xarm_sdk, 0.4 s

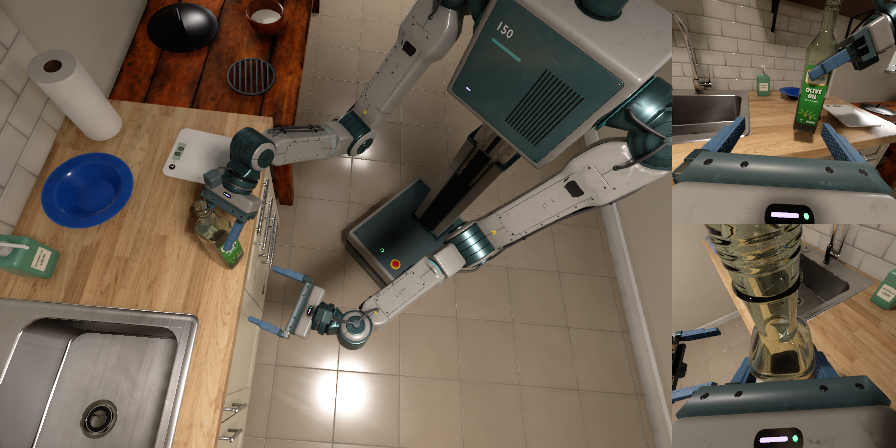R 771 -210 202, 75 23 -62, 30 -96 0, 62. L 759 -53 136, 46 -88 -7, -89 -46 0, 110. Camera 785 122 934, -30 -24 -92, -76 65 8
right.set_servo_cartesian([771.0, -209.5, 202.3, -180.0, -51.9, 17.2])
right.set_gripper_position(476)
left.set_servo_cartesian([759.1, -52.7, 136.3, 179.3, -85.9, -61.6])
left.set_gripper_position(848)

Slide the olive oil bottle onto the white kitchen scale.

right.set_servo_cartesian([721.8, -318.8, 205.1, -180.2, -51.8, 2.3])
right.set_gripper_position(397)
left.set_servo_cartesian([748.5, -33.9, 138.4, 179.6, -86.1, -62.0])
